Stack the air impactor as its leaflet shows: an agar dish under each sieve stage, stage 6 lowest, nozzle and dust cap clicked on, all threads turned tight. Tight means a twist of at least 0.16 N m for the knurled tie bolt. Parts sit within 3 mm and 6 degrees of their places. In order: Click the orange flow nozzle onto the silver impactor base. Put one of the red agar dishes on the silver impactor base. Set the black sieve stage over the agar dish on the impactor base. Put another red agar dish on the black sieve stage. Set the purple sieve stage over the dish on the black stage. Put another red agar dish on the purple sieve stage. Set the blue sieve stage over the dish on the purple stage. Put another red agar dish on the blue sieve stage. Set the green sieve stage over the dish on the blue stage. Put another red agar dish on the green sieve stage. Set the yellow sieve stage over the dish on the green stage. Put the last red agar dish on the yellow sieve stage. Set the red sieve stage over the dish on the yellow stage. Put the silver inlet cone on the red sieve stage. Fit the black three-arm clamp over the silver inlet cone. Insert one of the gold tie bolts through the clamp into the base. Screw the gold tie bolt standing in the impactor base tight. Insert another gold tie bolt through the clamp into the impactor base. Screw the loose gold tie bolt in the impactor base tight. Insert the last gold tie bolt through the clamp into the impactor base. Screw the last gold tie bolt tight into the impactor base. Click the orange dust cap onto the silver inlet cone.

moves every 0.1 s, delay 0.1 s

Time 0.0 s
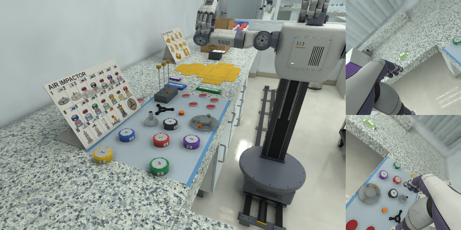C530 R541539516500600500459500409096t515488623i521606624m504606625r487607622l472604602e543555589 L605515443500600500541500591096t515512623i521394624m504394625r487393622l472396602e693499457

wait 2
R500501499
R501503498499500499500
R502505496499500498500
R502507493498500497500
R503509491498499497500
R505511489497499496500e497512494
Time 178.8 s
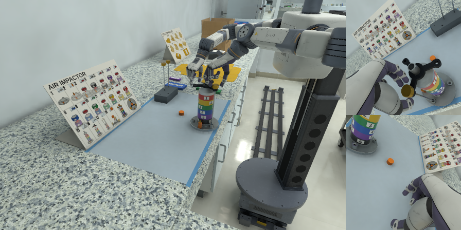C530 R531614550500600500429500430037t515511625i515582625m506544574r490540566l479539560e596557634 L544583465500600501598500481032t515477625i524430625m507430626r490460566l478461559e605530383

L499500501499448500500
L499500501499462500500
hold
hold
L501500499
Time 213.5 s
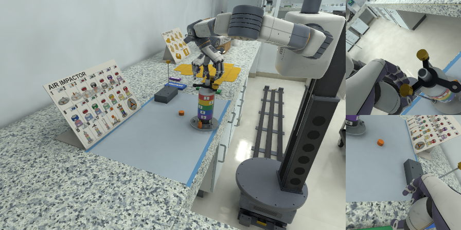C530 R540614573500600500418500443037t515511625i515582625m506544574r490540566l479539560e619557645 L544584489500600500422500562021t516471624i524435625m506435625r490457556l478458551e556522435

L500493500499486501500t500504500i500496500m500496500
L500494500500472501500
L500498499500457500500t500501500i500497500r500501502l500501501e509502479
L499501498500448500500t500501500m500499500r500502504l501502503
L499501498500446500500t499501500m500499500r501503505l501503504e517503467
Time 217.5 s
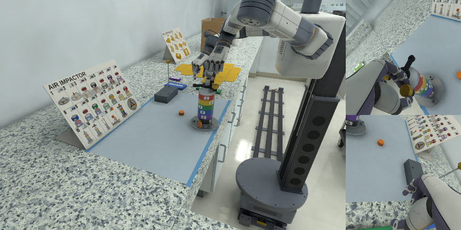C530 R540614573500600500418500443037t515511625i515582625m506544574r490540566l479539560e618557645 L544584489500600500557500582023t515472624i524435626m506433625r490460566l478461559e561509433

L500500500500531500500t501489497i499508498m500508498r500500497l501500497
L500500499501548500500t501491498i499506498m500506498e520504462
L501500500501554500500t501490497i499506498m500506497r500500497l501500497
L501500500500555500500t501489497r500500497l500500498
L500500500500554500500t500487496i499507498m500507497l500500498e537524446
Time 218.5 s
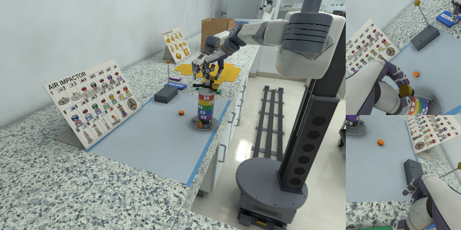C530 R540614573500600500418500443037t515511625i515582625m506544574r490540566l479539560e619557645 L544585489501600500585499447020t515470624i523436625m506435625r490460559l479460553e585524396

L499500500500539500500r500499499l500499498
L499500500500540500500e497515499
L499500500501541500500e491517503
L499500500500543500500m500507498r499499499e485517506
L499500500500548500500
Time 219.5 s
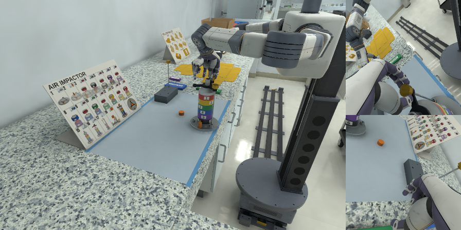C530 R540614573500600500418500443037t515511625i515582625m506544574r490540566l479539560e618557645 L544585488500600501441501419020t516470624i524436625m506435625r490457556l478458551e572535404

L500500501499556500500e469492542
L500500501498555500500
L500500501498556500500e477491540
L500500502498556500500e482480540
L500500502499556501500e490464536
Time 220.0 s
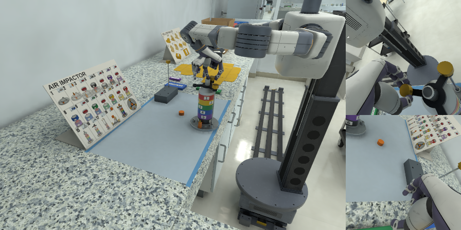C530 R540614573500600500418500443037t515511625i515582625m506544574r490540566l479539560e618557645 L543585489500600501400500506020t516471624i524436625m506435625r490457556l478458550e558532424

L500500501499546501500e495468528
L500499501498525501500
Lt498485495
L500500501499502500500
hold
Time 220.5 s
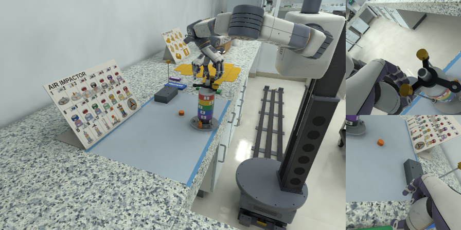C530 R540614573500600500418500443037t515511625i515582625m506544574r490540566l479539560e618557645 L543585489500600501422500562020t516470624i524435625m506435625r490457556l478458550e556521435

hold
L500498501499498501500t499492498i499505499m500504499
L500496501499496501500t500499500i500501500m500501500
L500494501499492501500t500502500i500498500m500498500
L500493501499485501500t500504500i500496500m500496500
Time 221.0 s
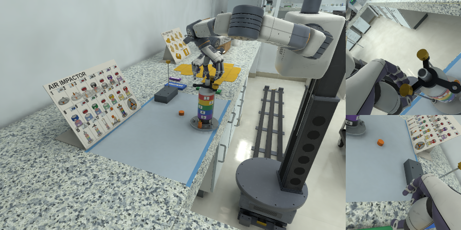C530 R540614573500600500418500443037t515511625i515582625m506544574r490540566l479539560e618557645 L543584489501600501420500560022t516471624i524435626m507434626r490457556l478458550e556521435

L500495500499470501500e506498487
L500498499500456500500t500502500m500498500e510500478
L499500498500449500500t500501500i500498499m500499499r500501502l500501501
L500501497500447500500t500501500r500501504l500501503e517505466
L500500498500447500500t500502501i500499500m500499500r500502507l501502506
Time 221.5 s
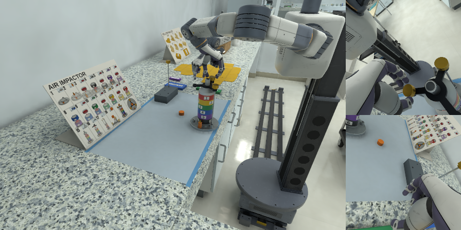C530 R540614574500600499418500443037t515511625i515582625m506544574r490540566l479539560e619557645 L543582489500600500400500505029t516474624i524431626m507431626r490458556l478459551e559522427

L501500499500447500500e526503461
L501500499500447500500r500500503l500500502e529502462
L501500499500447500500r500500502l500500502
L501500499500447500500r500500502l501501502e535502464
L501500499501447501500t499500500r500500502l501501503
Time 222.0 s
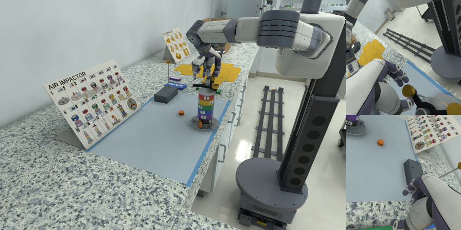C530 R540614573500600499418500443037t515511625i515582625m506544574r490540566l479539560e619557645 L543582489500600499439500421032t516477625i524430626m507430626r490459563l478460556e572523407

L501500500501450501500r500500502e533501473
L502500500500454501500
L501500501500458500500
L501500501500461500500
L501500501500462500500e509502494
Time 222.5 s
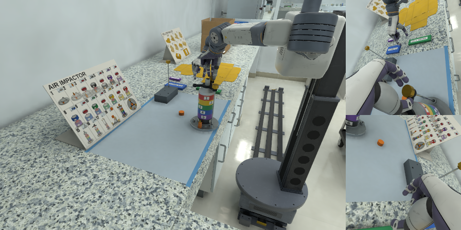C530 R540614573500600499418500443037t515511625i515582625m506544574r490540566l479539560e619557645 L544582488500600500522500402032t515477625i524430626m507430626r490459566l479461559e587523395

L501500500500461501500e503509496
L500500500500461501500e495511500
L500500500500459500500e487509505
L499500501500455500500e475506516
L499500501500451500500
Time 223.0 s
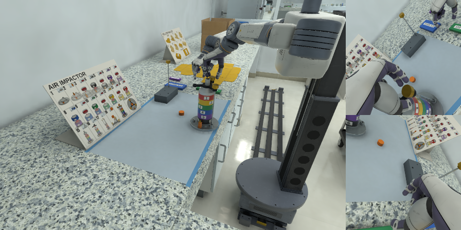C530 R540614573500600500418500443037t515511625i515582625m506544574r490540566l479539560e619557645 L544582488500600500580500440032t515477625i524430626m507430626r490459566l479461559e587527394

L499500502500449500500
L500500502499448500500e458476547
L500500501499447500500e461472553
L499500500499446500500
L500500500499447499500e475475553
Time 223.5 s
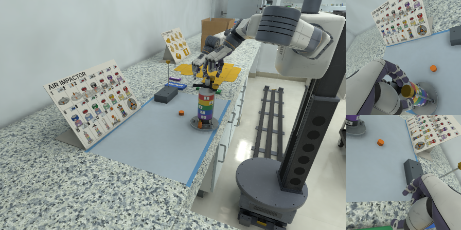C530 R540614573500600500418500443037t515511625i515582625m506544574r490540566l479539560e618557645 L544582489500600501596500528032t515477625i524430626m507430626r490459566l479461559e569519413

L500500501498451499500e484468550
L500499500498468499500e494474533
hold
hold
L500500499500500500500
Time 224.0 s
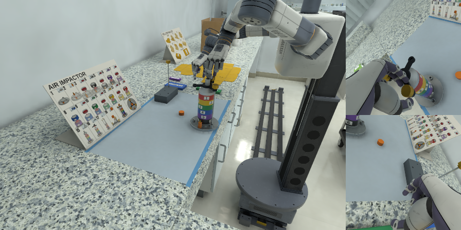C530 R540614574500600499418500443037t515511625i515582625m506544574r490540566l479539560e618557645 L544582489500600500558500581032t515477625i524430626m507430626r490459566l479461559e562509432

hold
hold
L500504500500502500500t500494500i500506500m500506500
L500507500500503500500
L500506499t500494500i500506500m500506500
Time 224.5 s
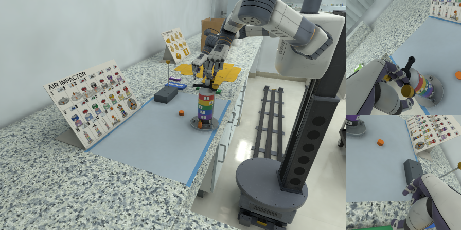C530 R540614574500600499418500443037t515511625i515582625m506544574r490540566l479539560e618557645 L544583489500600500559500581030t515475625i524431626m507431626r490459566l479461559e562509432

L500503500500501500500t500499499i500501499m500502499
Lt501493498i499503499m500504498r500500499
L500501501500504500500t501486496i499506498m499506497r500500497l500500498
L500501500500522500500t502482495i499509498m499509497l501500497
L500501500500542500500r500500497e516504467
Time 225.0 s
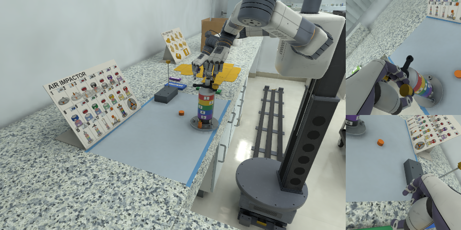C530 R540614573500600500418500443037t515511625i515582625m506544574r490540566l479539560e618557645 L544584489500600500562500578021t515471624i524435625m506434625r490459565l479461559e562510431

L500501499500553500500t501486496i499508498m500508497r500500497l501499497
L500501499500555500500t502484495m500508497e531516447
L500501500500555500500r500500497l500500498
L500501500500554500500t501483495l500500498
L500501499501551500500r500499497l500500498
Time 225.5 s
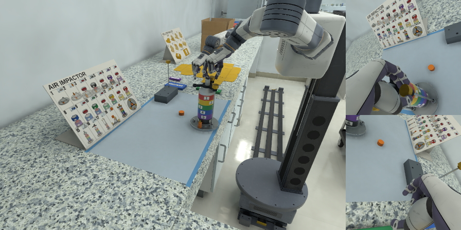C530 R540614573500600499418500443037t515511625i515582625m506544574r490540566l479539560e619557645 L544585489500600499600500501020t515470624i524436625m506435625r490460560l479461555e574516408

L500501499501548500500e534521468
L499501500501545500500r500499498l500499498
L499501500501541500500
L499501500501539499500
L499501500500539499500r499499499l500499499e498514498
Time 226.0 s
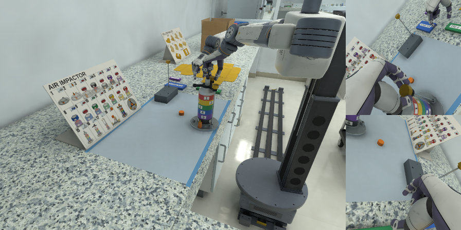C530 R540614573500600500418500443037t515511625i515582625m506544574r490540566l479539560e619557645 L544585489500600500567500425020t515470624i524436625m506435625r490459557l479460552e588526393

L499501500500540500500e492519501
L499501500500542500500e484519508
L499501500500548500500
L499501501500553500500
L499501501500555499500
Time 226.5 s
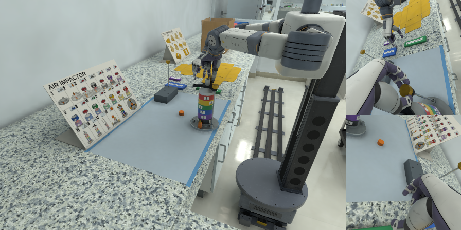C530 R540614573500600500418500443037t515511625i515582625m506544574r490540566l479539560e618557645 L544585488499600500497500400020t515470624i524436625m506435625r490458556l478459551e583534395

L499501501500555499500
L499501501500555499500
L499501502499555500500e466497539
L499501502499556500500t499483495r500499499l500499500e468491543
L500501502499556500500
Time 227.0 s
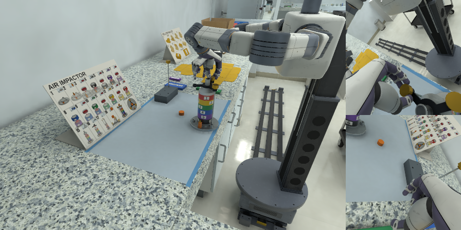C530 R540614573500600500418500443037t515511625i515582625m506544574r490540566l479539560e618557645 L543585488499600501415500448020t516470624i524436625m506435625r490458556l478459551e566534412

L500501502498556500500e477495539
L500501502498555500500e482486537
L500501502499556500500e488469537
L500500502499551500500t498484495i498509497m501507498e494465531
L500500501498531500500
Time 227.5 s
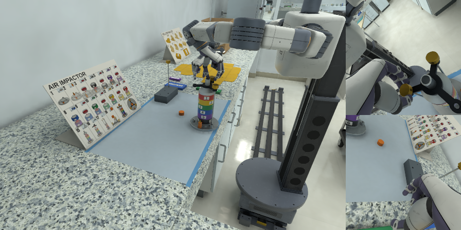C530 R540614573500600500418500443037t515511625i515582625m506544574r490540566l479539560e618557645 L543585489500600502410499544020t516470624i524436625m506435625r490457556l478458551e556526431

hold
hold
hold
L501499501499498500500t500489496i499506498m500505498
L501497501499496500500t500497499i500502499m500502499
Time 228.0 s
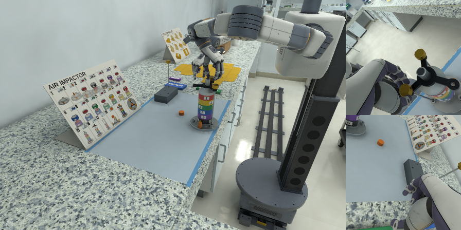C530 R540614573500600500418500443037t515511625i515582625m506544574r490540566l479539560e618557645 L543585489500600500425500566020t514470624i524436625m507435625r490457556l478458551e556522436

L500495501500491500500t500501500i500499500m500499500
L500493501500485501500t500503500i500496500m500497500e503496495
L501494500500469501500t500504500i500496500m500496500e506497488
L500498500500453500500e510500478
L499500498500445500500t500503500r500501502l500501501
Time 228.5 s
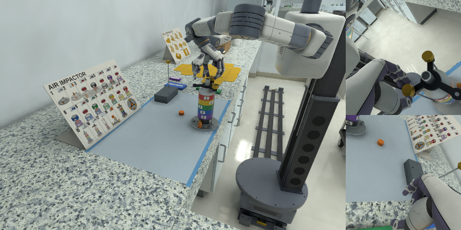C530 R540614574500600499418500443037t515511625i515582625m506544574r490540566l479539560e619557645 L544583489500600500410500545027t514473624i525432625m507431625r490457556l478458551e557521433

L499500498500443500500t501502500i499499500r500502504l500501503e518504464
L501500498500444500500r500503505l501502503
L501500499500444500500r500501506l501502506e528502459
L501500499501443500500r500500503l501500504
L501500499501443500500r500500502l500500503e536503459
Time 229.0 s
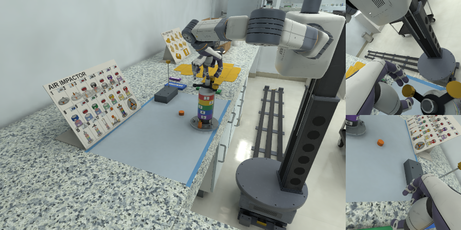C530 R540614573500600500418500443037t515511625i515582625m506544574r490540566l479539560e619557645 L543583489500600499415499448031t515476624i524430625m507429626r490460561l478460555e566522415

L501500499501443500500r500500502l500500502
L501500500500444500500
L501500500500449501500r500500502e532500475
L501500501501454501500r500500502l501500501
L501500501501459501500
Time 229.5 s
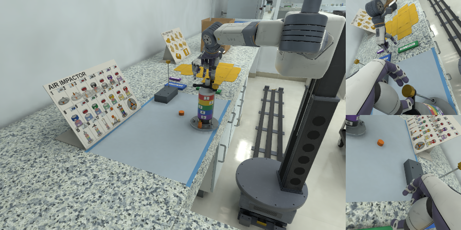C530 R540614573500600500418500443037t515511625i515582625m506544574r490540566l479539560e619557645 L543583488501600499499499400031t515476624i524430625m507429626r490460565l478460559e584524397

L501500500500461500500l501501501
L501500500500462500500e506505495
L501500501500461500500e498511498
L500500500500460500500e491507504
L499499500500458501500
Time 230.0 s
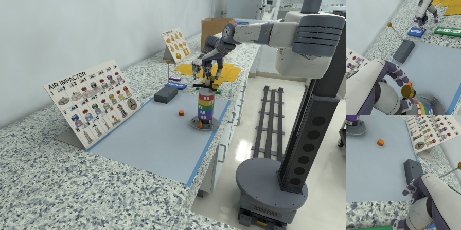C530 R540614573500600500418500443037t515511625i515582625m506544574r490540566l479539560e619557645 L544583489501600500565499424032t515476624i524430625m507429626r490460566l479461560e589525393

L499500501500455501500
L500500502500451500500
L500500502499448500500e461470544
L499500501499446500500
L499500501499443500500e462475558
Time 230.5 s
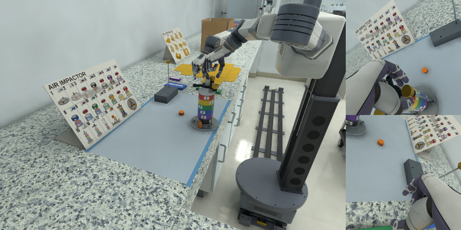C530 R540614573500600500418500443037t515511625i515582625m506544574r490540566l479539560e618557645 L544583489500600501600500497032t515476624i524430625m507429626r490460566l479461560e576518406

L500500500499442499500e468480557
L500500500499453499500
L500500500498476499500
L501500500499492499500
L501500499
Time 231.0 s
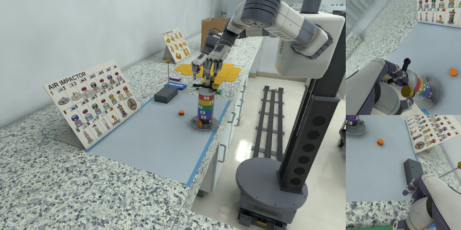C530 R540614574500600499418500443037t515511625i515582625m506544574r490540566l479539560e618557645 L544583489500600500570500572032t515476624i524430625m507429626r490460566l479461560e563510428

hold
L500502500499501500500t500496500i500504500m499506499
L500505500500503500500
L500506500500504500500i500504500m500505500
L501505500t500497500i500504500m500499500
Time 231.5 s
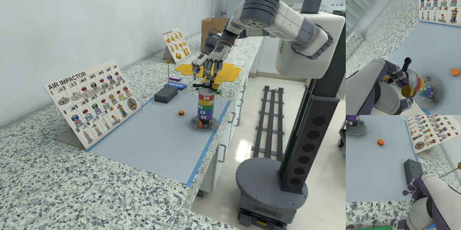C530 R540614574500600499418500443037t515511625i515582625m506544574r490540566l479539560e618557645 L544583489500600500570500571025t515473624i524433625m506433625r490460566l479461560e563510429

L501503500t500497500i500504500m500499500
Lt500499500i499501500m500502499
L500501500500509500500t500494499i499503499m500506499r500500498l500499498
L500501500500529500500t501491497i499505498m500506498r500500497l501500497
L500500499500546499500t501490497i499506498m500506498l501500497e523508459
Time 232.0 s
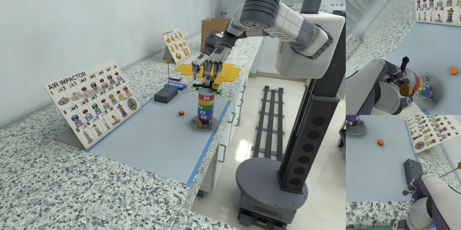C530 R540614574500600499418500443037t515511625i515582625m506544574r490540566l479539560e619557645 L544585489500600500575500567023t515471624i524434625m506434625r490460566l479461559e563511427

L501500499500552500500t501489497i499506498m500506498r500500497l501500497
L501500500501552500500t500487496m500506498r500500497e536520448
L500500500501552500500t500486496i499507498m500507498l500500498
L500500500501551500500t500485496i499508498r500500497l500500498
L500500499501548501500l500500498
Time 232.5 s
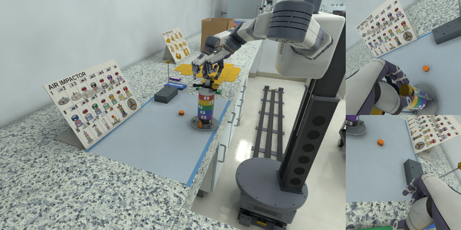C530 R540614573500600499418500443037t515511625i515582625m506544574r490540566l479539560e619557645 L544585489501600500599499484021t515470624i523435625m506435625r490460561l479461555e578519403

L500500500501544500500r500499497l500499498e525516478
L500500500500542500500
L500500500500541500500
L500500500501540500500i499507498m500508497r500499498l500499499e500512498
L499500500501541500500e493516501
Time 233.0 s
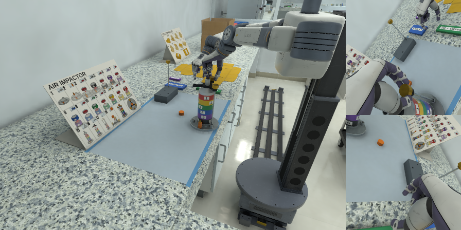C530 R540614573500600500418500443037t515511625i515582625m506544574r490540566l479539560e619557645 L544585488500600499557499418021t515470624i524435625m506435625r490459558l479460552e589528393

L499500500500541500500e485518507
L500501500500545500500r499498499l500499499
L500500500500549500500
L499500501500552500500
L500501501500553500500
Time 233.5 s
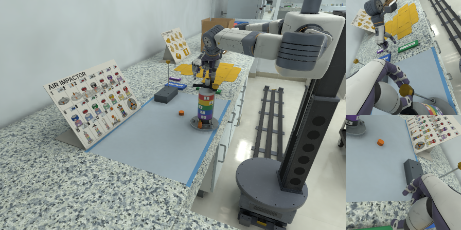C530 R540614573500600500418500443037t515511625i515582625m506544574r490540566l479539560e618557645 L544585488500600500481500402020t515470624i524435625m506435625r490457556l478458551e580534397

L500500501500553500500
L500500501500552500500
L500500501499552500500e470494538
L500500501499553500500e473490539
L500500501499554500500
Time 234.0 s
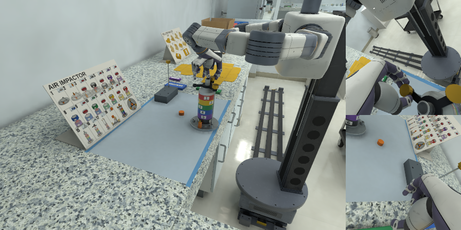C530 R540614573500600500418500443037t515511625i515582625m506544574r490540566l479539560e618557645 L544585488500600501409500458021t516471624i524436625m506435625r490457556l478458551e564535415

L500500501499553501500e481490536
L500500501499552501500e487474534
L501500501499551501500e492464533
L501500501499536500500
L500500500499516500500e499489510
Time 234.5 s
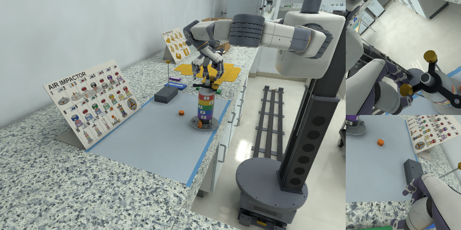C530 R540614573500600500418500443037t515511625i515582625m506544574r490540566l479539560e618557645 L544585489500600501413500549021t516471624i524435625m506435625r490457556l478458551e556525433

L500500500
hold
Lt499487496i499506498m499505498
L500499500499498501500t499495498i500503499m500502499
L500497500500496501500t500501500i500499500m500499500
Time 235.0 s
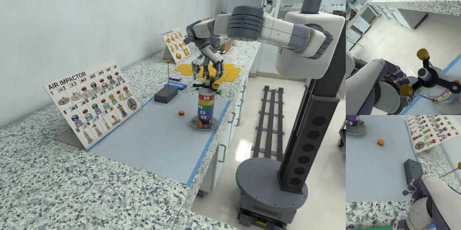C530 R540614573500600500418500443037t515511625i515582625m506544574r490540566l479539560e618557645 L544585489501600500421500561020t516471624i524435625m506435625r490457556l478458551e556522435

L500495500500493500500t500503500i500497500m501497500
L500493500500488500500t500504500i500496500m500496500
L500495500500473500500m500497500
L500498499500456501500i500499500r500502502l500501502e510501477
L500500498500447500500t500502500i500499500r500501504l500501503
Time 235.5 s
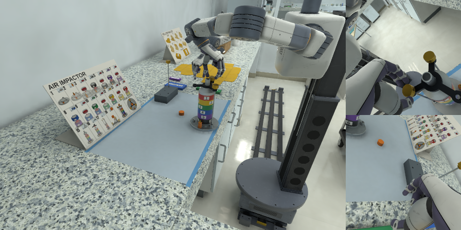C530 R540614574500600499418500443037t515511625i515582625m506544574r490540566l479539560e619557645 L544583489500600500409500541029t516475624i524431625m506431625r490457556l478458551e557522432

L500500498500444500500t499501500r500502507l501502506e519502465
L500501499500444500500m500499500l501501504
L500500499500444500500r500500504l500500502e528503459
L501500499501444500500r500500502l500500502
L501500499501445501500r500500502e536501460
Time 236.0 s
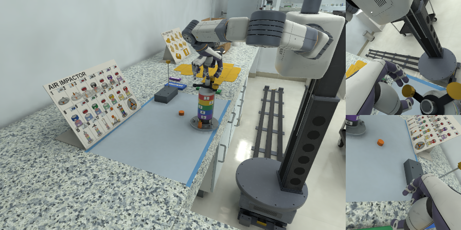C530 R540614573500600499418500443037t515511625i515582625m506544574r490540566l479539560e619557645 L543583489500600499416500446031t515476624i524430625m506430625r490459563l478460556e567524414

L501500499501444501500r500500502
L501499500501444501500r500500502l501500501
L501500501501448500500e532501475
L501500501501455500500r500501501
L501500501500459501500l500501501
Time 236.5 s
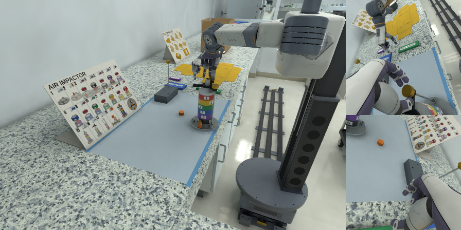C530 R540614573500600499418500443037t515511625i515582625m506544574r490540566l479539560e619557645 L544583488501600500499500400032t515476624i524430625m506430625r490459566l479460559e584525396

L501500500500461501500
L501499500500462500500e506505495
L501499501500462500500e498508499
L500500500500460500500
L499500501500459500500
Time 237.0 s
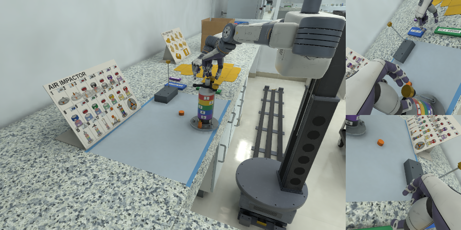C530 R540614573500600500418500443037t515511625i515582625m506544574r490540566l479539560e619557645 L544583488500600500565499424032t515476624i524430625m506430625r490460566l478461559e589526393

L499500501500455500500
L500500501500452500500e469474533
L500500501499449500500
L499500501499446500500e461468554
L499501501499444500500
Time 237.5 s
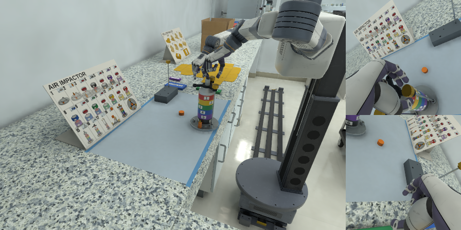C530 R540614573500600500418500443037t515511625i515582625m506544574r490540566l479539560e618557645 L544583488501600501600500497032t515476624i524430625m506430625r490460566l478461560e577516406

L499500501499444500500
L500500501499453499500e477489546
L501500500499473499500
hold
hold
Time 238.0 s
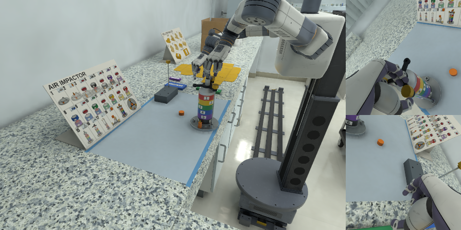C530 R540614574500600500418500443037t515511625i515582625m506544574r490540566l479539560e618557645 L544583489500600501570500572032t515476624i524430625m506430625r490460566l478461560e564508429

hold
hold
L500504501499502500500t500498500i499502500m500503500
L500507501500503500500t500494500i500506500m500506500
L500506500500503500500i499502500m500502500r500500499l501500499
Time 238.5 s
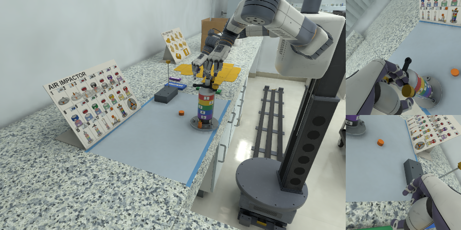C530 R540614573500600500418500443037t515511625i515582625m506544574r490540566l479539560e618557645 L544583489500600500570500572031t515476624i524430625m506430625r490460566l478461560e563508429

L500503499t501489497i499505499m500505498r500500497l501500498
L500502500t502483495i499507498m499508497l501500497
L500501500500503500500i499508498r500500497
L500501499500522500500t501483495i499510498m500509497r500500497l501500497
L500501499500542499500t501483495m500510497r500500497
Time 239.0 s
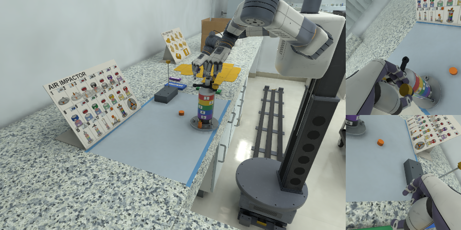C530 R540614574500600499418500443037t515511625i515582625m506544574r490540566l479539560e619557645 L544585489500600500573500569021t515470623i524434625m506434625r490460563l479461557e563509429

L500501499500552500500r500500497l500500498e528513450
L500501499501555500500t501482494r500500497l500500498
L500501499501554500500m500508497l500499498
L500501499500553500500r500499497l500499498e539528453
L500501500500549501500
